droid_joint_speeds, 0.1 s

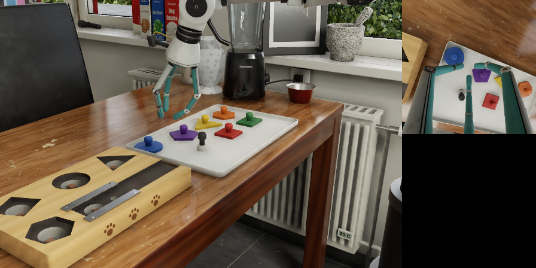R joints 52 41 -61 80 -129 71 -49, 653 -213 92, 34 0 -94, -9 -100 -3, 30, tips 0 -21 200, 19 11 200, -18 10 199. Torso joints 465. Base. Camera -46 581 430, 56 -75 -35, -80 -60 0

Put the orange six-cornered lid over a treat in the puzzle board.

[-0.07, 0.24, 0.15, -0.12, 0.05, -0.08, 0.33, 0.83, 0.000, 0.000, 0.000, 0.000, 0.000, 0.000, 0.000, 0.000, 0.000, 0.000, 0.000, 0.000, 0.00]
